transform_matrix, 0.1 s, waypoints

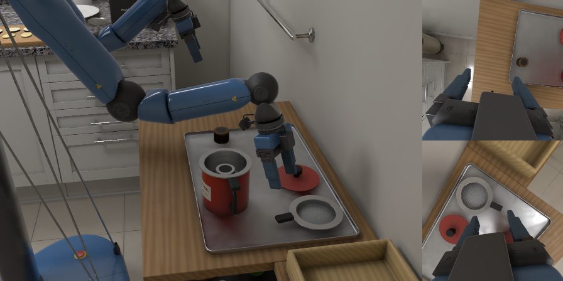R 591 -503 137, 17 -27 -95, -84 -55 0, 64. L 570 84 249, 33 -9 -94, -26 -97 0, 94. Base. Camera 119 -1322 802, 29 81 -52, 94 -34 -1
right matrix: 0.517 -0.838 0.174 0.591 -0.795 -0.545 -0.265 -0.503 0.317 -0.001 -0.948 0.137; gripper: 0.064
left matrix: 0.908 -0.256 0.332 0.570 -0.241 -0.967 -0.088 0.084 0.343 0.000 -0.939 0.249; gripper: 0.094
base: 0.000 0.000 0.000

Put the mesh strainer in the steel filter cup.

right matrix: 0.336 -0.935 0.113 0.594 -0.884 -0.355 -0.306 -0.513 0.326 0.003 -0.945 0.120
left matrix: 0.914 -0.248 0.320 0.570 -0.235 -0.969 -0.079 0.084 0.330 -0.003 -0.944 0.249
base: -0.001 0.000 0.000
